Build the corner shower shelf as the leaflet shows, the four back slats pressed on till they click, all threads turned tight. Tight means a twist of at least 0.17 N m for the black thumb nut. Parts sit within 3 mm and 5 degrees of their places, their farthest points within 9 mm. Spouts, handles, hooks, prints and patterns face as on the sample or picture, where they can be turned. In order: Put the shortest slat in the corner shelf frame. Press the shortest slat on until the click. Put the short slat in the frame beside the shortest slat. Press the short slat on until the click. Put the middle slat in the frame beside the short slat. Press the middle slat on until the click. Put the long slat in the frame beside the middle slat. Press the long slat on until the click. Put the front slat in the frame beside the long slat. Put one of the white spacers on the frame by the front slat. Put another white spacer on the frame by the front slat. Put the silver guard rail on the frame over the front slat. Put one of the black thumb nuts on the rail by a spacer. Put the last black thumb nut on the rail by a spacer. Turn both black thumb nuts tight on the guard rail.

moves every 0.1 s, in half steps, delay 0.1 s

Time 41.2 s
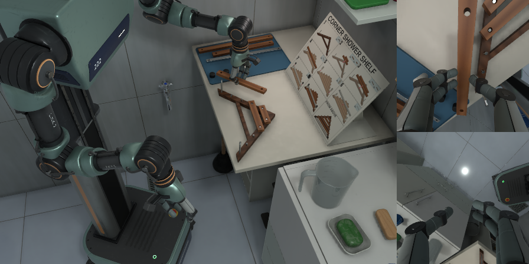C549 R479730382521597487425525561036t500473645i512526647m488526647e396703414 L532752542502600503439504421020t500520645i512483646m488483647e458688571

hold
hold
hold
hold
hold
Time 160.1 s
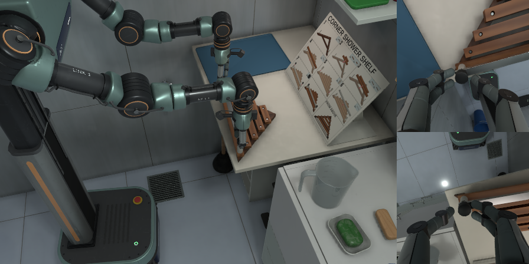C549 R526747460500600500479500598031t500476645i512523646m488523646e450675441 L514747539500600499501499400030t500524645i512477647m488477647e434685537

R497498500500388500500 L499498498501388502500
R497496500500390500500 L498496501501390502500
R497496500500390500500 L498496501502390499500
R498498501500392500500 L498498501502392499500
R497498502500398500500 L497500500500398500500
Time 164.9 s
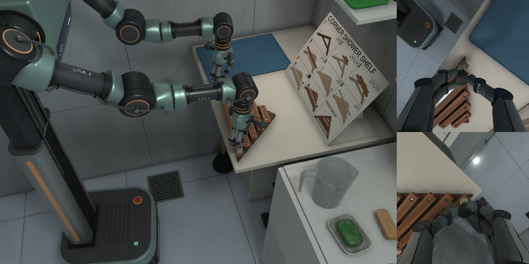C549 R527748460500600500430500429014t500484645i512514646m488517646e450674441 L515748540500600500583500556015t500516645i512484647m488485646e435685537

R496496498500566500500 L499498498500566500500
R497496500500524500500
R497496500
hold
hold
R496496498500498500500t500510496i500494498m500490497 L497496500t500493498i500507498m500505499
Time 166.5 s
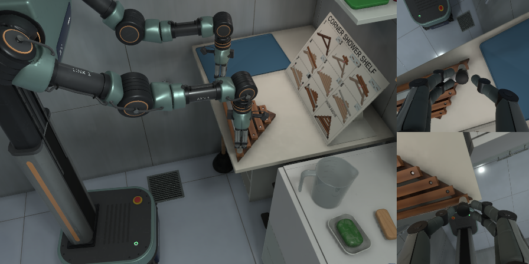C549 R526747461500600500514500401030t500476645i512523646m488523647e449675441 L514747540500600501506500600031t500524645i512476647m488476647e434685537

R494498499500392500500 L494498499500390500500
R494498499500388500500 L496498498500388500500
R496496498500390500500 L497498500500390500500
R495498496500388500500 L497496500500388500500
R496496495500388500500 L496496498500388500500
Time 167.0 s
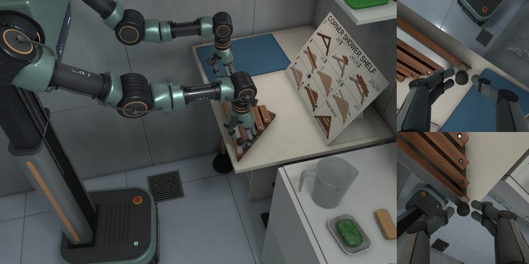C549 R526747460500600500591500458030t500476645i512523646m488523647e449676441 L514747540499600500419499559031t500524645i512476647m488476647e434685537

R496498498500388500500 L496498498500390500500
R496496498500388500500 L498498497500390500500
R498496497500390500500 L498498497502390499500
R498498497500390500500 L498496497502388499500
R499498498500388500500 L498498497500388500500
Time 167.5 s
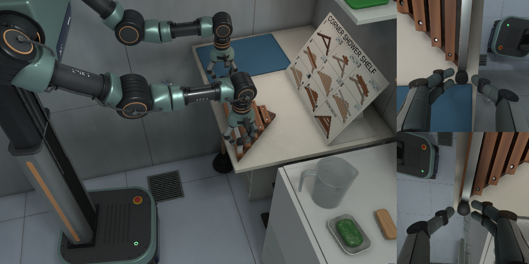C549 R526747460500600500584500555030t500475645i512523646m488523647e449676441 L514747540500600500407500462031t500524645i512476647m488476647e434685537

R499498498500390500500 L499498498500392500500
R499496498500390500500 L499498498500390500500
R498496497500388500500 L499496498502388499500
R499496498500388500500 L499496498502388499500
R499498498500388500500 L499498498500388500500
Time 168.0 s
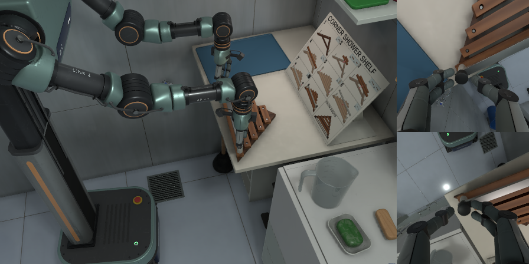C549 R526747460500600500499500600030t500475645i512523646m488523647e449675441 L514747539500600500481500402031t500524645i512476647m488476647e434685537

R499498498500390500500 L500498500499388498500
R497498500500390500500 L500498500500390500500
R498498501500388500500 L498498501500388500500
R498498501500390500500 L498496501500390500500
R497496500500392500500 L498498501500392500500
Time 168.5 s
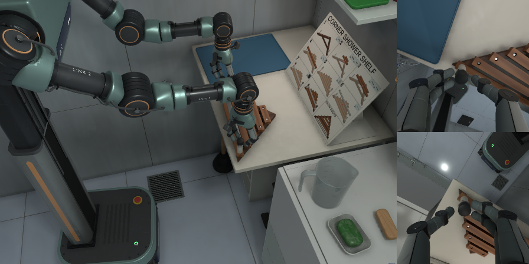C549 R527747460499600500415499552030t500475645i512523646m488523647e451674441 L515747539500600500573500432031t500524645i512476647m488476647e434685537

R496496501499396498500 L498498501500398500500
R496498501499432498500 L497498500500432500500
R496498501500472500500 L497498500500470500500
R497498500500492500500
hold
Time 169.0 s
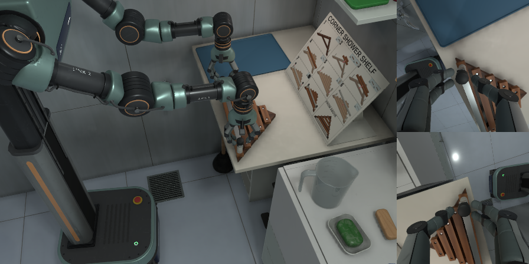C549 R527747460500600499400500503030t500475645i512523646m488523647e450674441 L515747540500600500597500478031t500524645i512476647m488476647e435685537

hold
hold
R494498499502502499500t500508500i500492500m500491500 L497498500500502500500t500492500i500509500m500509500
R494498499502504499500t500511500i500489500m500488500 L497498500500504500500t500488500i500512500m500513500
R494500499500506500500t500511500i500489500 L497498500502506499500t500497499i500503499m500503499
R496498498500516500500t500506498i500496499m500495498 L497498500502516499500t500488495i500510496m500510496
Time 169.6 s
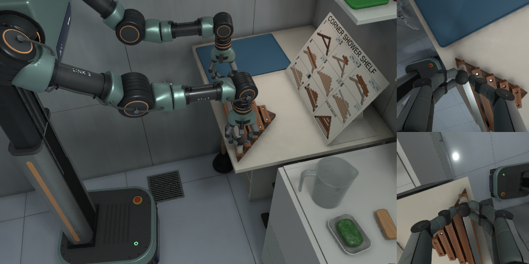C549 R526747460500600500400500505017t500482646i512516647m488517648e450674441 L515747540500600500597500475018t500518646i512483647m488483647e435685537

R496500498500552500500t500516492i500490495m500487493 L497500500500552500500t500478489i500518492m500517492
R496502498500588500500t500519490i500487494m500484492 L499500498500588500500t500470484i500524489m500523490
R496500498500606500500t500518491i500488494m500485493 L496500498500606500500m500521491
R496498498500610500500m500484494 L496500498500610500500m500522490
R495498496500614500500i500488495 L494500499500614500500
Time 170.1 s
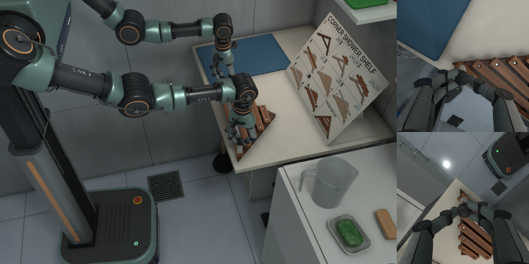C549 R526748460500600500430500571014t500484644i512515645m488516646e450674441 L515748539500600500555500416014t500516644i512485646m488485646e434685537

R495498496500614500500t500518491i500487494m500483493 L494498499500614500500
R496498498500614500500t500521489i500484493m500481492 L494498499500612500500
R494498499500612500500t500523487i500482492m500478490 L494500499500612500500
R494498499500612500500t500518491i500486495m500483493 L496498501500612500500
R494498499500612500500t500519490i500486494m500482492 L496498501498612501500
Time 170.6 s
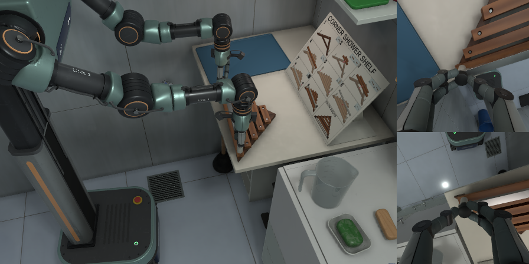C549 R526748460499600500524500597013t500485644i512515645m488516646e450675441 L514748539500600500457500410014t500516644i512485645m488485646e434685537

R494498499500612500500t500517492i500487495m500483493 L496498501498612501500
R494498499500612500500t500516492m500484493 L496498501500612500500
R497498500500610500500i500488495m500484494 L498498501500612500500
R497498500500610500500t500519491i500485494m500482493 L498498501500610500500
R496498498499610498500t500522489i500483493m500480492 L498498501500610500500
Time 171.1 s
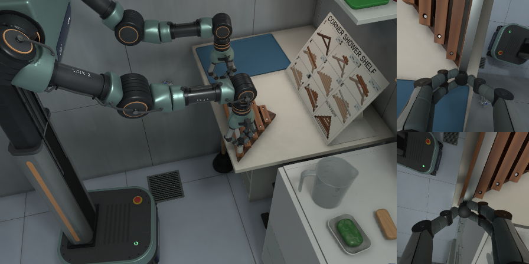C549 R525748460500600500596500530014t500485644i512515645m488516646e449675441 L514748540500600500400500490014t500516644i512485645m488485645e434685537

R496498498499612498500t500525487i500481492m500478490 L498498501500610500500
R499498498500612500500 L498498501500612500500
R499498498500612500500 L498498501500612500500
R499496498500612500500 L498498501500612500500
R498496497500612500500 L498498501501612502500
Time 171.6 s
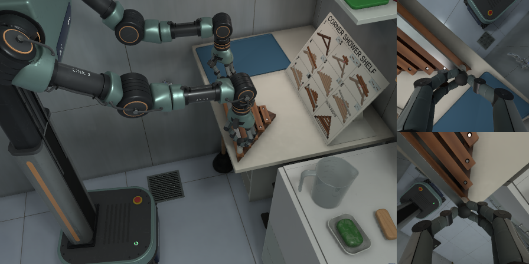C549 R526748461500600500575500434013t500485644i512514645m488516645e449675441 L514748540500600499439500579013t500515644i512485645m488485646e434685537

R499496498500612500500 L498498501501612502500
R499496498500612500500 L497498500500610500500
R499496498502612499500 L497498500500612500500
R498496497502612499500 L499498498502612499500
R498496497500612500500 L499498498502612499500
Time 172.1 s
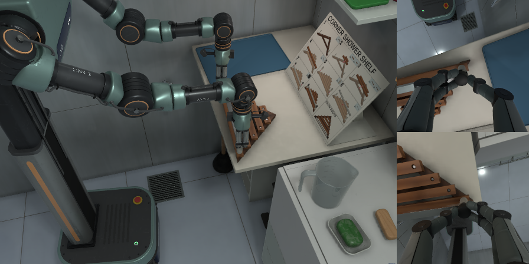C549 R526749461500600500484500401013t500485644i512514645m488516645e449675441 L515749540500600500535500594013t500515644i512485645m488485646e435685537

R498496497500612500500t500522488i500485493m500481492 L499498498500612500500
R499496498500612500500t500525487i500483492m500479491 L499498498500612500500
R499496498500606500500 L496498498500606500500
R497496500500566500500 L496498498500568500500
R497496500499526498500t500522488i500484493m500480492
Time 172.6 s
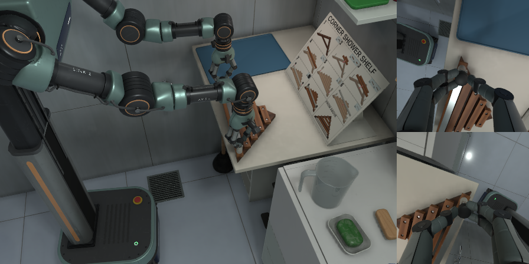C549 R526749460499600500413499451013t500485644i512514645m488516645e451674441 L515749540499600500595500531013t500515644i512485645m488485645e435684537

Rt500517492i500489495m500485494 L497498500
Ri500489496m500486495
Rt500516492
hold
hold
R496498501
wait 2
Rt500508497i500494498m500492498 Lt500486494i500511496m500511496
Rt500501500i500499500m500499500 Lt500501500i500501500m500501500
Rt500499500i500502500m500501500 Lt500501500i500499500m500499500
Rt500498500i500503500m500503500 Lt500502500i500497500m500497500
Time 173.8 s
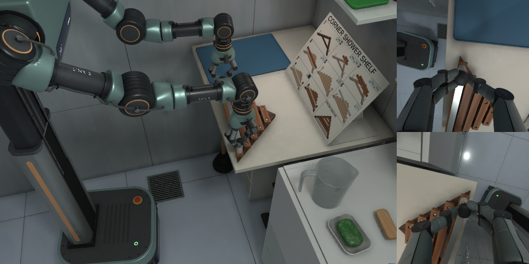C549 R526748460500600499412500452016t500483644i512516646m488517646e450674441 L515748540499600500595501530016t500517644i512484646m488484646e435684537

Rt500497500i500504500m500504500 Lt500502500i500496500m500496500
Lt500503500
Li500497500m500497500
Lm500497500
Lt500502500i500498500m500497500
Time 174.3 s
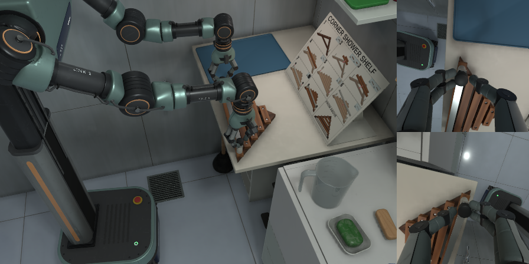C549 R526749461500600499412500452023t500480644i512520646m488521646e450674441 L515749540499600500595500530024t500521645i512480646m488480646e435684537

Rt500499500i500502500m500501500 Lt500503501i500498501
R497494500500494500500t500497500i500503500m500502500 L497496500502496499500i500498501
R497492500500486500500t500497501 L497492500502486499500m500499501
R497490500502460499500t500497501i500502501 L497492500499460498500
R494492499500424500500 L498492501499424498500t500501500i500499500
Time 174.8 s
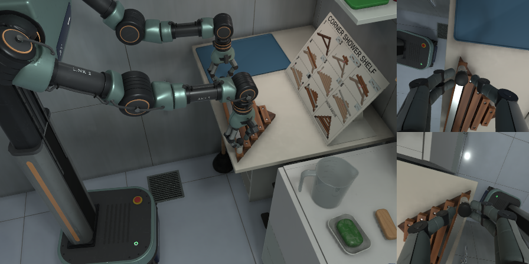C549 R527748461500600499416500446028t500477645i512522646m488523646e450674441 L515748540500600501593500537029t500524645i512477647m488477646e435685537

R494494499500400500500 L496494501500398500500
R493498500500390500500 L496496501500390500500
R494498499500390500500 L496498501500392500500
R494498499500390500500 L496498501500392500500
R497496500500388500500 L497496500500388500500
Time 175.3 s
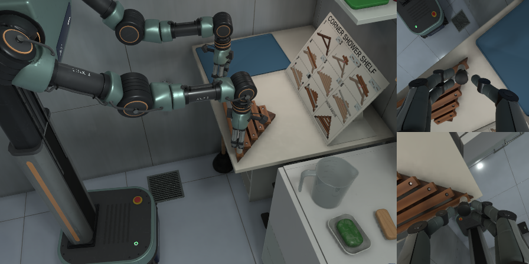C549 R526747461500600500493500400030t500476645i512523647m488523646e449675441 L514748540500600500527500596031t500524645i512477647m488477647e434685537

R494498499500390500500 L496498498500388500500
R496496498500390500500 L494498499500390500500
R493498498500388500500 L494498499500390500500
R496496498500390500500 L496496498500390500500
R495498496500390500500 L496496498500390500500
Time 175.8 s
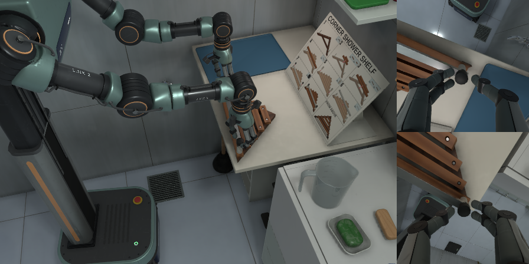C549 R525747461500600500581500441030t500476645i512523647m488523646e448676441 L514748540500600500433500574031t500524645i512477647m488477647e434685537

R498498497500390500500 L498498497500390500500
R498498497500390500500 L498498497500390500500
R498496497500390500500 L498498497500390500500
R496496498500390500500 L496498498500390500500
R496498498500392500500 L497498500502392499500
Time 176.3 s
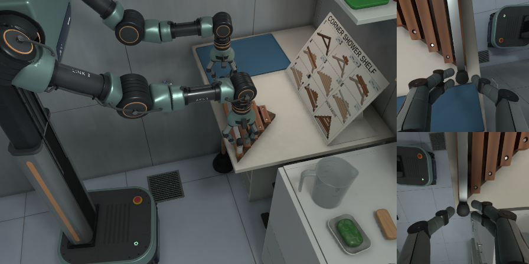C549 R526747460500600500593500538030t500476645i512523647m488523646e449676441 L514748540499600500402499482031t500524645i512477647m488477647e434685537

R498498497500392500500 L499496498502392499500
R498498497500390500500 L500496497500390500500
R499498498500390500500 L500498497499390498500
R499498498500388500500 L499498498500388500500
R499496498500390500500 L497498500500390500500
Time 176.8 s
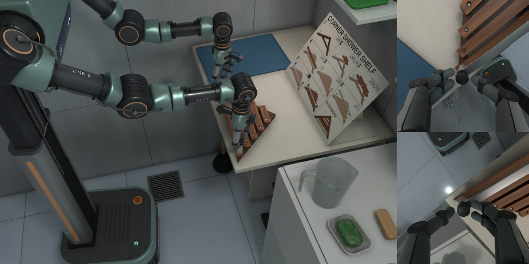C549 R526747460500600500518500598030t500476645i512523647m488523646e449675441 L514748539500600500463500407031t500524645i512477647m488477647e434685537

R499496498500390500500 L500496500500390500500
R500496500500390500500 L500498500500390500500
R498498501500392500500 L498498501500392500500
R497498500500388500500 L497498500500388500500
R497498500500388500500 L497498500500390500500
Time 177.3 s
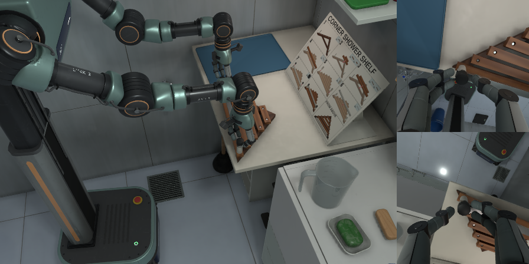C549 R526747460499600500427499568030t500476645i512523647m488523646e450674441 L515748539500600500558499418031t500524645i512477647m488477647e434685537

R498496501500388500500 L498498501500388500500
R497496502502412499500 L498498501500412500500
R496498501502454499500 L498498501500454500500
R494498499500482500500 L497498500501482502500
R496498498
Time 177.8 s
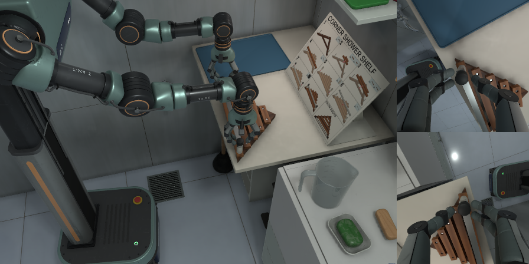C549 R526747460500600500400500503030t500476645i512523647m488523646e450674441 L515748540500600500597500477031t500524645i512477647m488477647e435685537

hold
hold
hold
R496498498499502498500t500508500i500491500m500492500 L498498497500502497500t500492500i500508500m500509500
R495500496499504498500t500512500i500488500m500489500 L498498497500504497500t500488500i500512500m500512500
R496500498500508500500t500506500i500495500m500495500 L496498498500508500500t500493500i500506500m500505500
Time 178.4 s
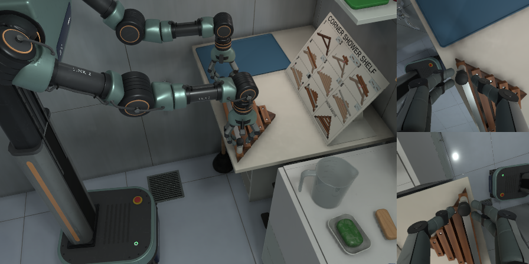C549 R526748460500600499400500503024t500479645i512520647m488520646e450674441 L515748539501600500597500477025t500521646i512479647m488480647e434685537

R496498498500516500500t500507497i500494497m500495498 L497498500500516500500t500493497i500506498m500506497
R496500498500544500500t500518491i500486493m500487494 L497500500500548500500t500483491i500513494m500514493
R496500498502576499500t500528484i500478489m500478490 L496502498500582500500t500473485i500521490m500522490
R496500498502594499500t500528484i500479490m500478490 L496500498500600500500t500472485i500521490m500522490
R496498498500598500500t500528484i500478490m500477490 L496500498500604500500t500472485i500523490m500523490
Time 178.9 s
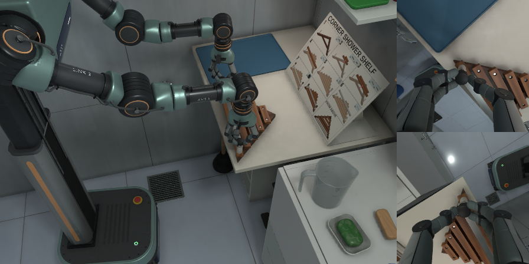C549 R526748460500600500409500542014t500484644i512515645m488516645e450675441 L515748539500600500578500438015t500516644i512484646m488485646e434685537

R496498498500598500500t500527485i500479491 L496500498500606500500
R496498498500598500500 L497500500500606500500t500477489i500519492m500518492
R496498498500596500500 L497500500500604500500t500478490m500518493
R496498498500598500500 L497500500500604500500t500475487i500521491m500520491
R496498498500598500500 L497500500499604498500t500472485i500523490m500523490
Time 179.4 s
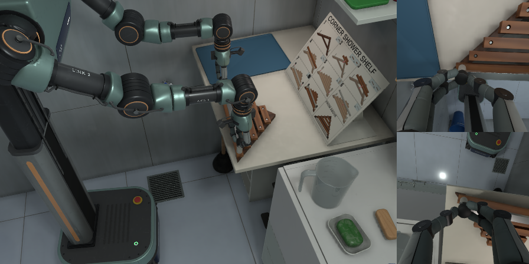C549 R526749460500600501477499597013t500485644i512514645m488516645e450675440 L514748539500600500494500400014t500516644i512484646m488485646e434685536

R496496498498596501500 L497500500499604498500
R496496501498598501500 L497500500500606500500
R497496500499590498500 L497500500500598500500m500522490
R497498500499560498500 L496500498498564501500
L496500498500524500500
